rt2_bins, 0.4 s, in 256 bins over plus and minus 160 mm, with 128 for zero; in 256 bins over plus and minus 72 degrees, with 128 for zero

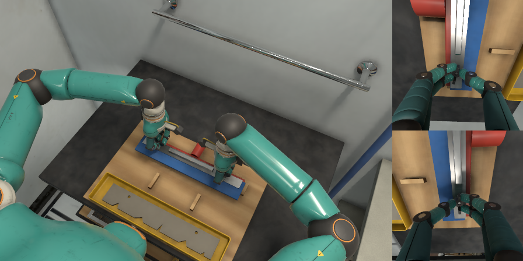R 467 -100 66, 0 0 -100, 100 2 0, 6, tips 0 -11 145, 12 11 147, -12 11 147. L 465 118 67, -1 1 -100, -100 -2 1, 5, tips 0 11 145, 12 -9 147, -12 -14 147. Base. Camera 81 -226 916, 47 26 -84, 48 -87 0

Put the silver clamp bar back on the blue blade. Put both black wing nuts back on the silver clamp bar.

0 129 128 125 128 128 128 255 128 119 132 128 134 131 128 134 131 128 128 125 128 128 128 255 128 133 130 128 124 129 128 123 129 128 128 128
